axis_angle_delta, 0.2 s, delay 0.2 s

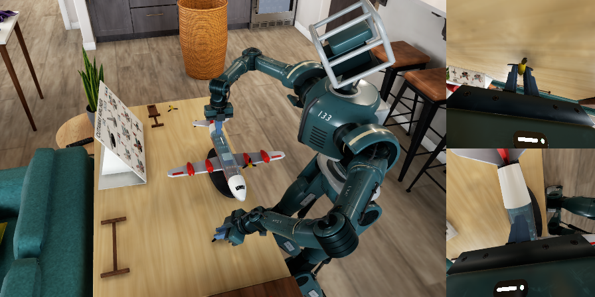R 376 -292 150, 1 0 -100, -100 1 -1, 0. L 480 133 31, 55 -43 -72, 49 86 -13, 14. Base. Camera 668 904 1069, -20 -75 -64, -97 25 1

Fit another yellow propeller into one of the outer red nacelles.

right position: 0.0 0.0 -1.3; rotation: 0.16 0.99 0.02 0.6
left position: 1.3 -4.9 2.6; rotation: -0.56 0.64 0.53 33.3; gripper: 0.7
base: 0.0 0.0 0.0
